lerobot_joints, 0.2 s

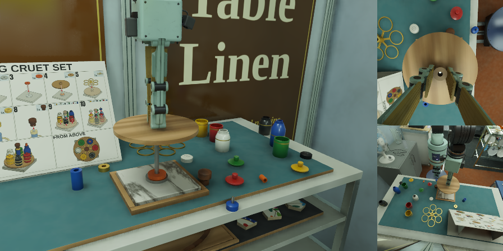R joints -16 34 100 0 47 -64, 771 212 191, -1 0 -100, -98 17 1, 32. Torso joints 161. Camera 174 451 381, 83 -45 -32, -47 -88 3
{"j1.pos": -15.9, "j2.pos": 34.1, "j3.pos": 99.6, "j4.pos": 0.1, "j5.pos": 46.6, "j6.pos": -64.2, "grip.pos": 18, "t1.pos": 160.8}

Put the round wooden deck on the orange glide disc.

{"j1.pos": -15.9, "j2.pos": 35.3, "j3.pos": 100.4, "j4.pos": 0.1, "j5.pos": 44.6, "j6.pos": -64.2, "grip.pos": 16, "t1.pos": 160.8}
